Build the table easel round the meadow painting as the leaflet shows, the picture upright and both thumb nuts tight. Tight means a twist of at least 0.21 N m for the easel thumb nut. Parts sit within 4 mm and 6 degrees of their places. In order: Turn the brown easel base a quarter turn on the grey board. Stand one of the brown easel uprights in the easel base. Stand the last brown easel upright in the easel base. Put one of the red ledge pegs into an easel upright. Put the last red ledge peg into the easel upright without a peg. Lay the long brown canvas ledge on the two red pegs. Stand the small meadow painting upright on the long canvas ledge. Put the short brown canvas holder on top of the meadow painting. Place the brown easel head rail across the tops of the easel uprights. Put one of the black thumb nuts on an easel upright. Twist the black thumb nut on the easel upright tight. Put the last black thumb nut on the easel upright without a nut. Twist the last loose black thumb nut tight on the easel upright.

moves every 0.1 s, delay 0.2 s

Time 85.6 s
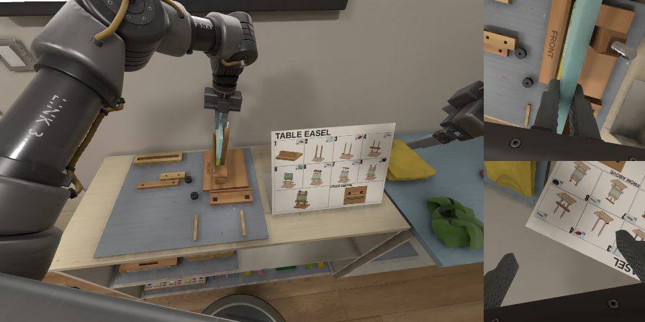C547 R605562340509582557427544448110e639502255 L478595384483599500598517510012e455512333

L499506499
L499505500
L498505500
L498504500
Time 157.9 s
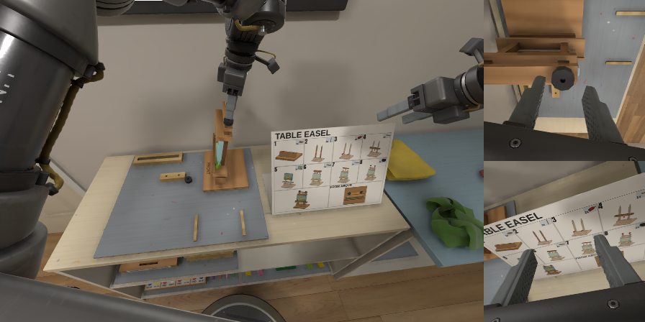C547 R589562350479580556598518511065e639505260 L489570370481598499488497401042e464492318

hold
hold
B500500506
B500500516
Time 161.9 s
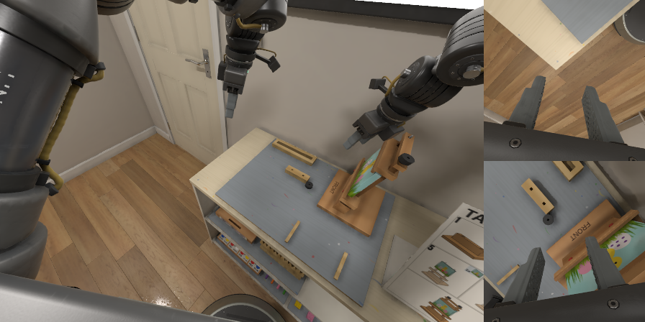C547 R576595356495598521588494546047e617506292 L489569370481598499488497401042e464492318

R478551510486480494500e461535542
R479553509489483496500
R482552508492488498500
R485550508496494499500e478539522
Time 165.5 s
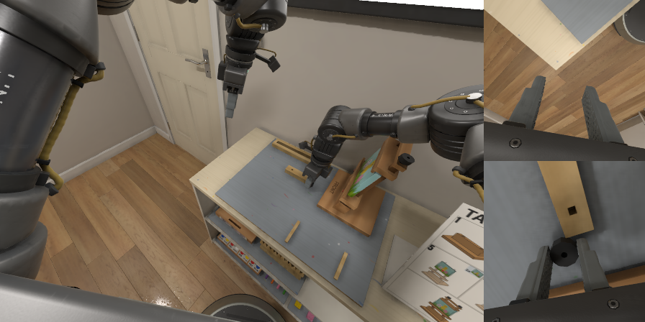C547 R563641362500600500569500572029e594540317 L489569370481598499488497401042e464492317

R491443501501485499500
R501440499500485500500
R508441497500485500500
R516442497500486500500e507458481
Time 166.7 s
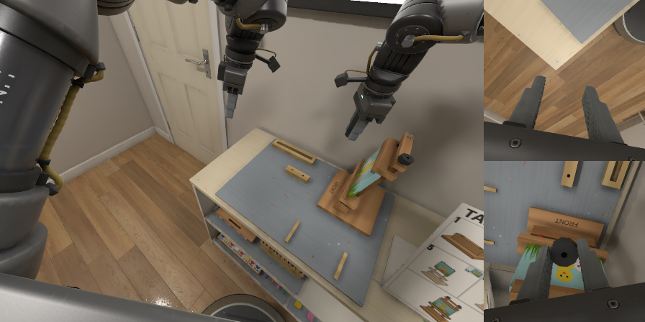C547 R581578358497600505518496598029e604496294 L489570370481598499488497401042e464492318

R553479493503482502500e523497479
R552495493504481503500
R549508495504481503500
R538519497504484503500
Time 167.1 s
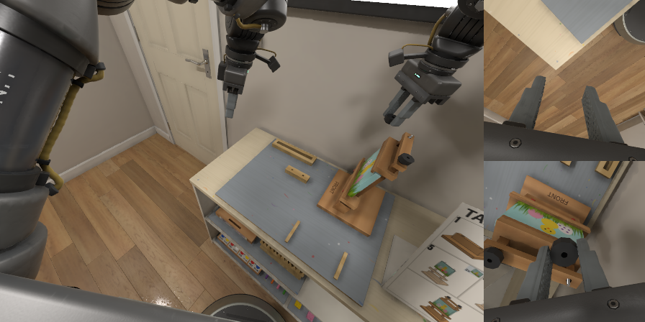C547 R601567355492599508494492599029e614494285 L489570370481598499488497401042e464492318

R526522498504488502500e524519493
R513515499503493501500e517516497
hold
hold
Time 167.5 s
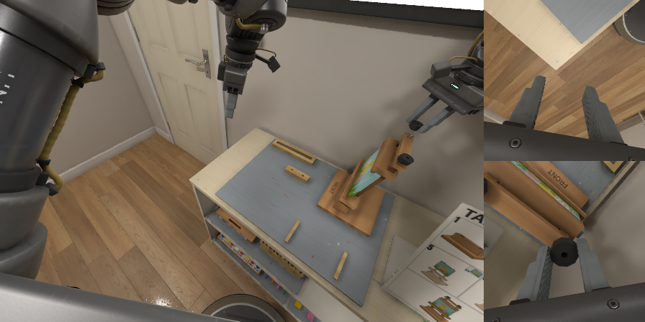C547 R615574354486598511474486596029e622501282 L489570370481598499488497401042e463492318

hold
hold
hold
hold
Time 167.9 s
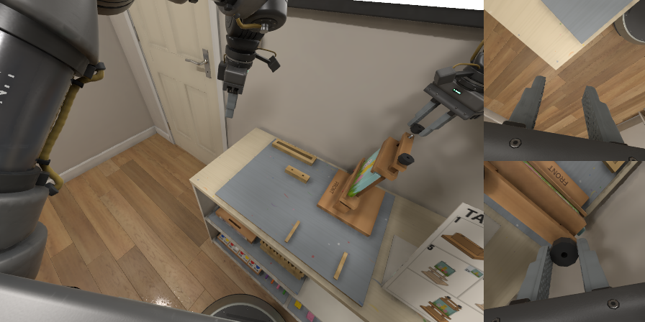C547 R616574354486598511473485595029e623501282 L489569370481598499488497401042e464492318

R499500500
hold
hold
hold
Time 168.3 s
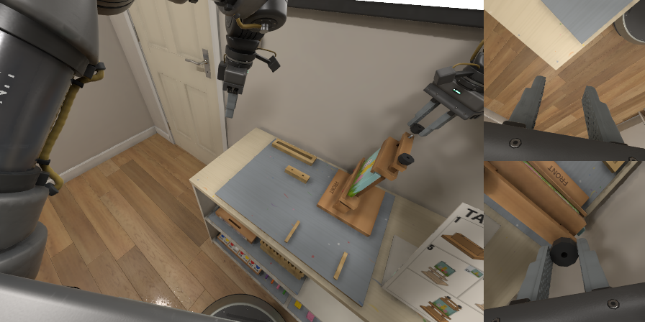C547 R615574354486598512473485595029e623501282 L489569370481598499488497401042e464492318

hold
R500500499
R501502498499499500500
R502504498
R501506498
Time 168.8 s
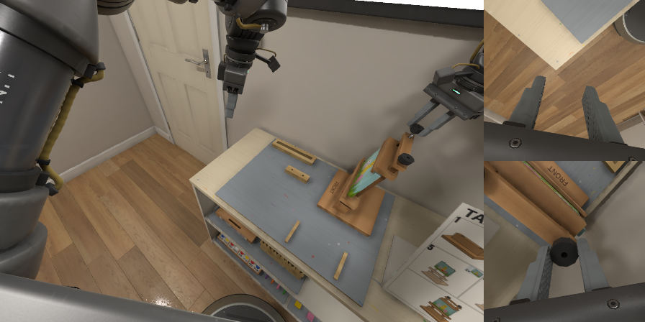C547 R616575354486598511473486595029e623501282 L489569370481598499488497401042e464492318

R500506499
R499506500
R499505501
R499505501
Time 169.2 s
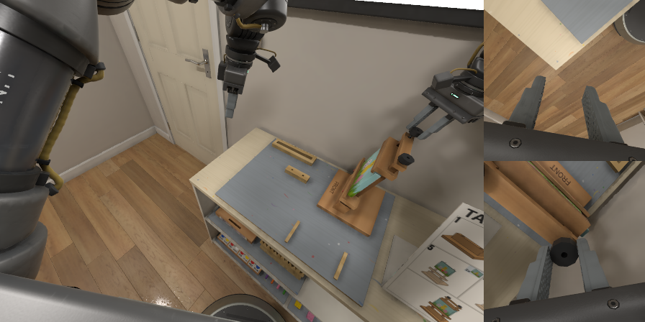C547 R616577353486598510473486595029e624502282 L489569370481598499488497401042e464492318

R499505500
hold
R500500500
hold
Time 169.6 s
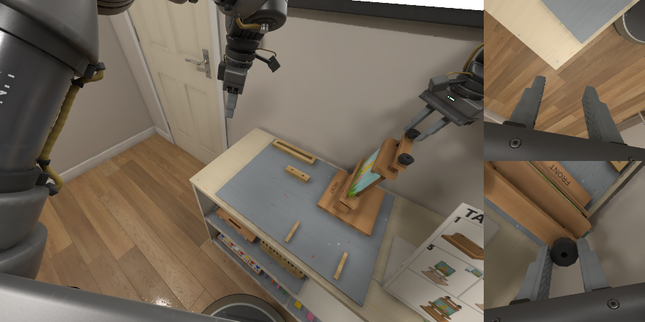C547 R616578354486598511473486595029e624503283 L489569370481598499488497401042e464492318

hold
hold
hold
hold
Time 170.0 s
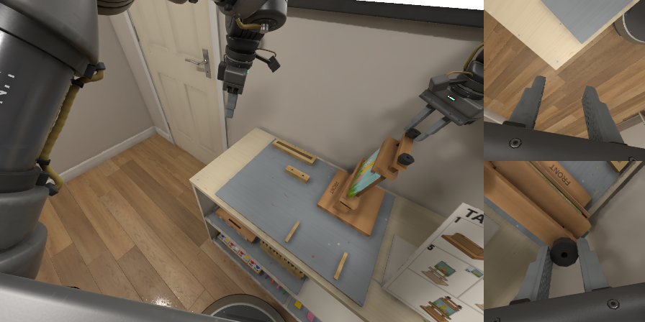C547 R616578354486598511473486595029e624503282 L489570370481598499488497401042e464492318

R500500500496524503500
R500501500493548505500
R500501500491560507500
R500501500491561507500
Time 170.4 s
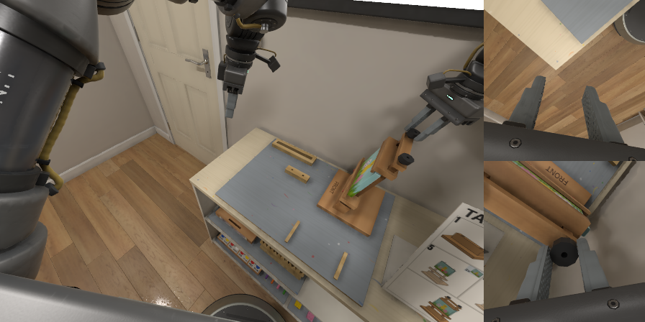C547 R616578354486598511504490599029e625504283 L489569370481598499488497401042e464492318

R500501500491562507500
R500501500491562507500e501503501
R500501500490562507500e499499500
R499501500490562507500e499500501
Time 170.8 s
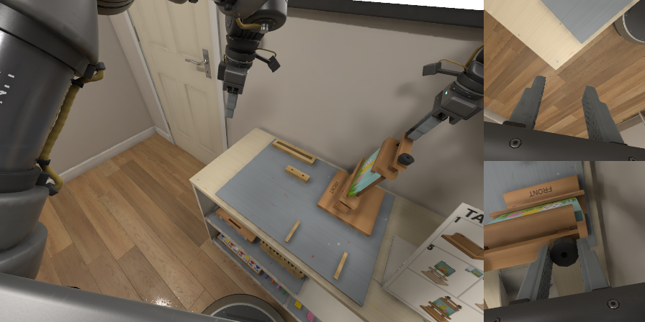C547 R616578354486598511585507552029e627508284 L489569370481598499488497401042e464492318

R499501500490562507500e499500501
R500501500490562507500
R500501500490562507500e499500500
R500501500491563507500e499499500
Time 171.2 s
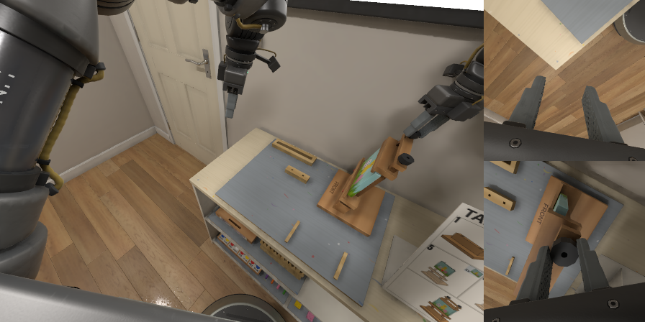C547 R616578354486598511596516478029e627508284 L489570370481598499488497401042e464492318

R499501499491562507500e499497499
R500501500491562507500e500499500
R500501500490562507500
R500501500490563507500e500502501
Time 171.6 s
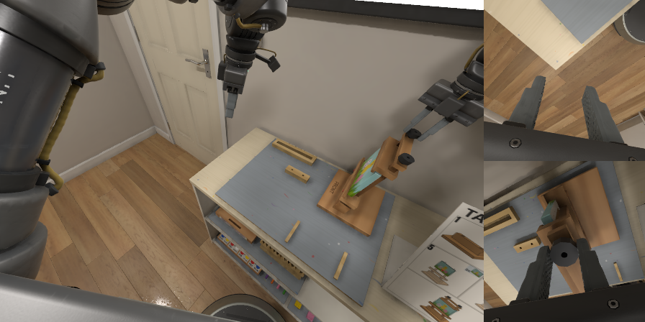C547 R616578354486598511532515407029e627508284 L489570370481598499488497401042e464492318

R499501499491563507500e500501500
R499501499491562507500e499498499
R500501500491561507500
R500501500490562507500e499501502
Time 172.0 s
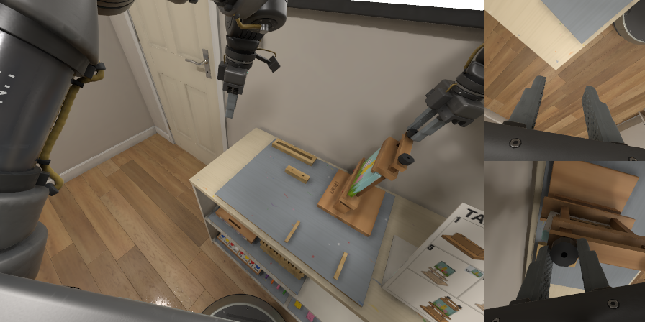C547 R616578354486598511457504410029e627508283 L489569370481598499488497401042e464492318

R500501500490563508500e499499501
R499501500491562507500e499498500
R499501500491562507500e499499500
R499501500491562507500
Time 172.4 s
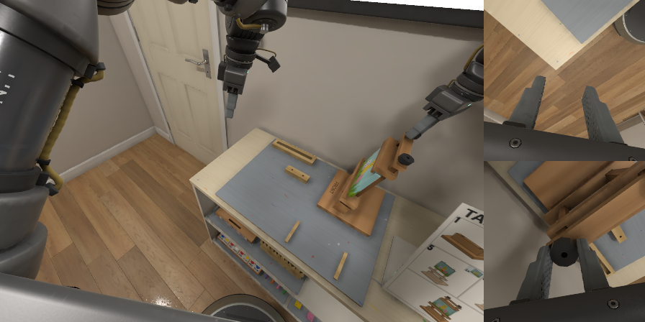C547 R616579354486598511404489476029e627508284 L489570370481598499488497401042e464492318

R499501500491562508500e501503501
R500501500491558507500e500502501
R499501500494538505500
hold
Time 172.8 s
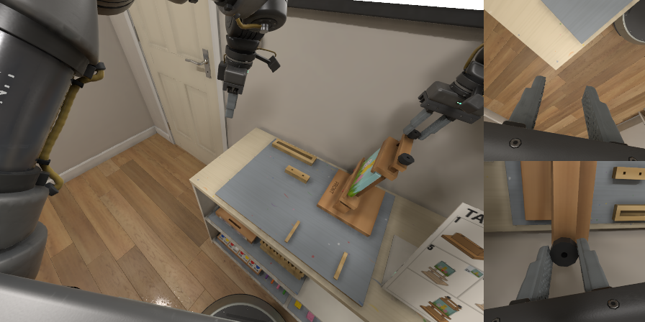C547 R616578354486598511425483564029e627508284 L489569370481598499488497401042e464492318

R499501500499503501500
hold
hold
R499501500500499500514
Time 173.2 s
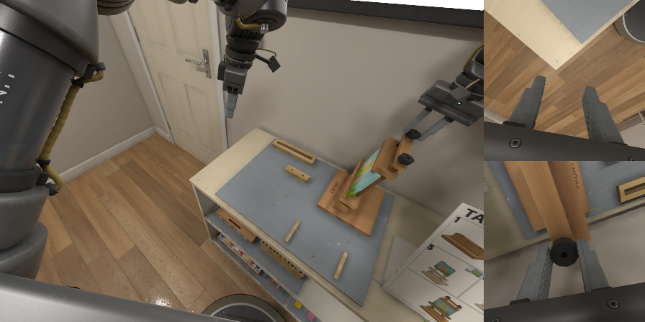C547 R616578354486598511430483569029e627509284 L489570370481598499488497401042e464492318

R499501500500499500512
hold
hold
R500499500502487499500
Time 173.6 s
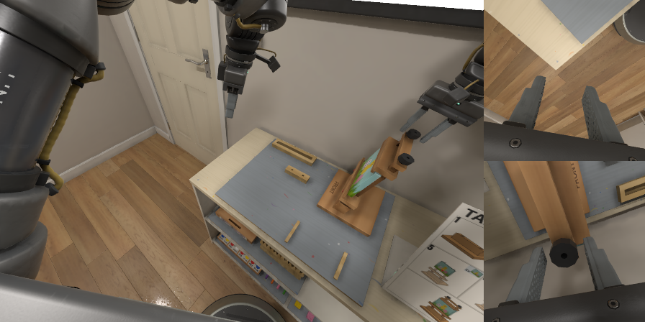C547 R615579354486598511430483569042e627509284 L489570370481598499488497401042e464492318

R500499500505464497500e496492498
R500499500507447494500
R500499499509440493500
R500499499509439493500
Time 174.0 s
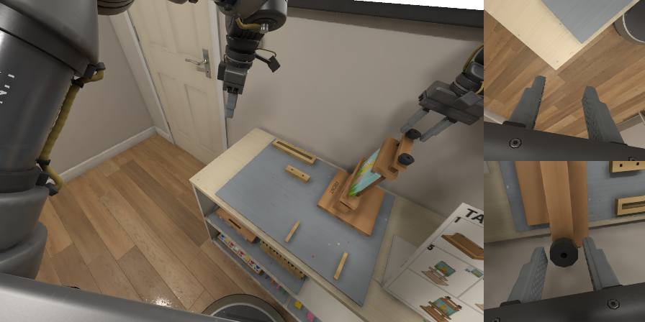C547 R615578354486598510404484523041e626506284 L489569370481598499488497401042e464492318

R500499500509439494500
R500500500508439494500e498498501
R500500500509439493500e500500501
R500500500509440493500e501501500
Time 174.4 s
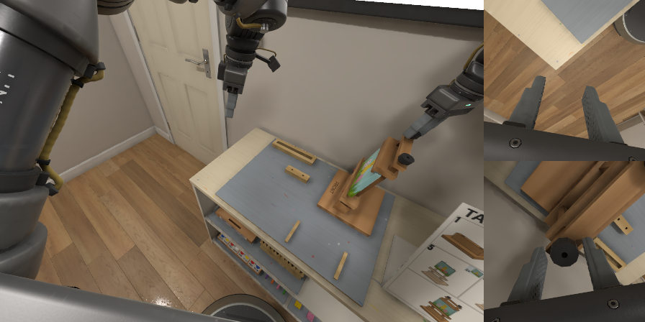C547 R616578354486598510414493449041e625504283 L489569370481598499488497401042e464492318

R500500500509439493500e500501500
R500500500509440493500
R500500500508440493500e500501501
R499499500508440493500
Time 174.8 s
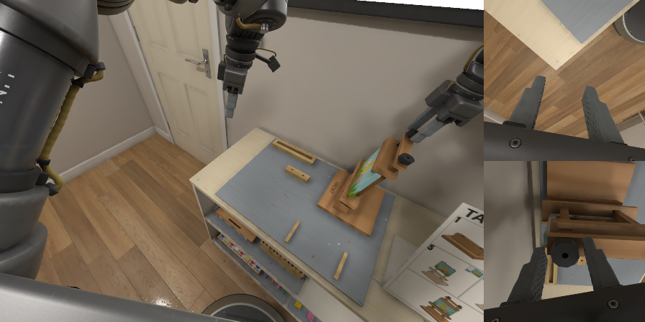C547 R616578354486598511482508402041e625504283 L489569370481598499488497401042e464492317

R500500500509439494500e501501500
R500500500509439494500e501502500
R500500500509440494500e501502500
R500499500509439493500e500500501
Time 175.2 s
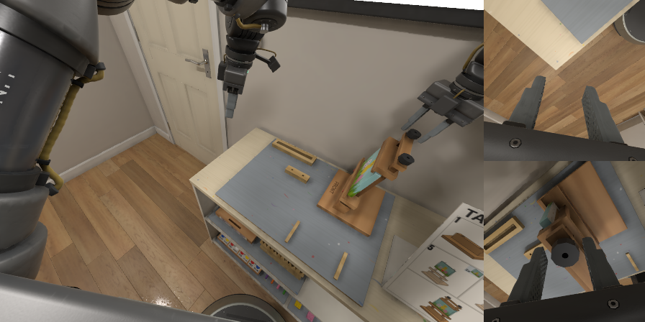C547 R616578354486598511562517424041e625504283 L489569370481598499488497401042e464492317

R500499499509439493500e501500500
R499500499509439493500
R499500500508439493500e499500500
R500500500508439493500e500502502
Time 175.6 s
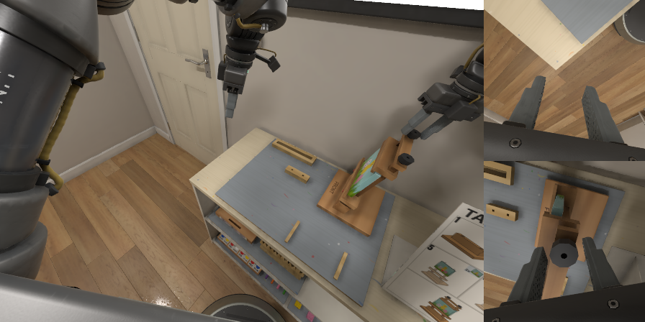C547 R616579354486598511599514500041e625504283 L489570370481598499488497401042e464492318

R500500500509439494500
R500500500509440494500e501500499
R500499500509440494500
R500499500508439493500e499501501
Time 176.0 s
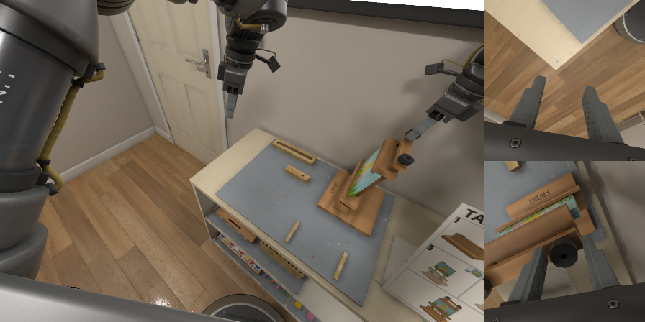C547 R616579354486598511565501576041e625504283 L489570370481598499488497401042e464492318

R499500500508439493500
R500500500507453495460
R500500500504475498500
hold
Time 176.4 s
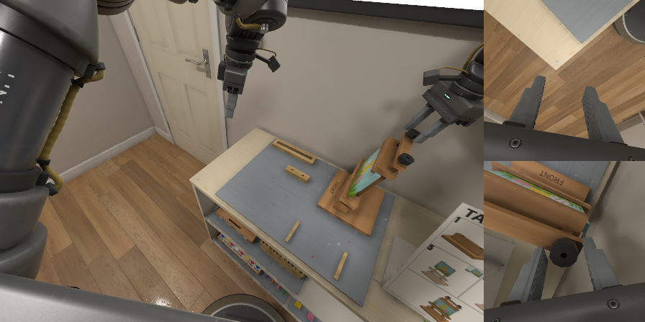C547 R616578354486598511486487598034e624503283 L489570370481598499488497401042e464492317

hold
hold
hold
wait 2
R500500500496524502500
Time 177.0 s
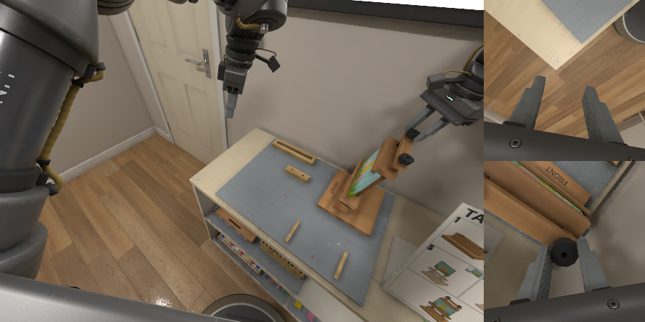C547 R616578354486598511484487598029e624503282 L489570370481598499488497401042e464492318

R500500500493548505500
R500500500491560506500
R500500499491560506500
R500500499491560507500
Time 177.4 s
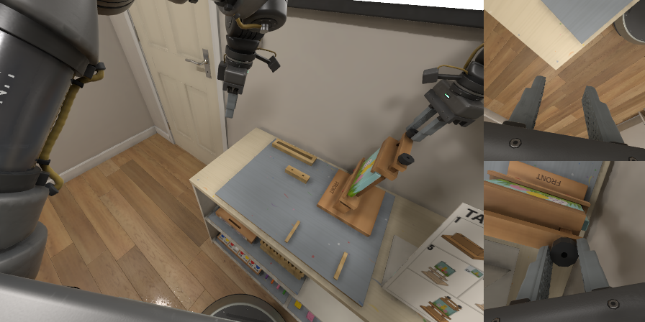C547 R616578354486598511536495593029e626506283 L489570370481598499488497401042e464492318

R500500499491560507500e501503501
R499500500491560507500e498499501
R499500500491561507500e498498501
R499500500491561507500e499499501
